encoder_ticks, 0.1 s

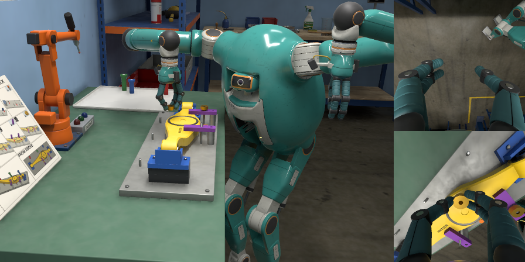R joints 100 64 -60 129 97 -96 -96, 381 -134 915, -1 0 -100, -100 -6 1, 19, tips 0 -18 145, 12 17 146, -12 20 146. L joints 117 131 -75 122 -65 102 -119, 297 463 1034, 0 -1 -100, -76 -65 1, 59, tips 0 39 145, 12 -38 147, -12 -38 147. Torso joints 403. Base. Camera 1238 979 1330, -63 -70 -34, -75 66 3
3189,2779,1363,3512,3152,959,960,19,0,-18,145,12,17,146,-12,20,146,3384,3534,1191,3431,1305,3205,694,59,0,39,145,12,-38,147,-12,-38,147,403,0,0,2048

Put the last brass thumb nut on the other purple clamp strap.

3223,2669,1356,3466,3143,936,798,4,0,-2,138,12,5,142,-12,7,141,3384,3535,1191,3432,1305,3205,693,61,0,40,145,12,-39,147,-12,-38,147,403,0,0,2048
